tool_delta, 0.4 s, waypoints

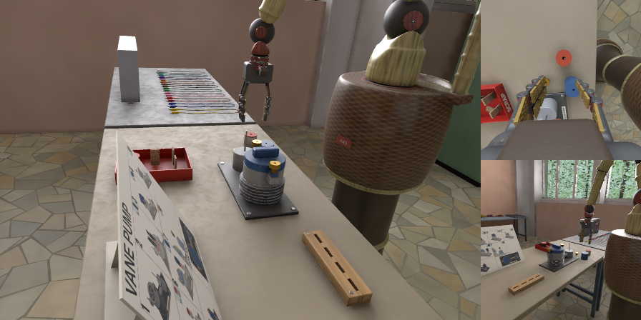R 74 373 1161, -1 100 -1, 98 1 20, 68. Base. Camera 515, 3 43 90, 100 -7 0

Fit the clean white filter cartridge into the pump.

R551510532500501480500 B500500500
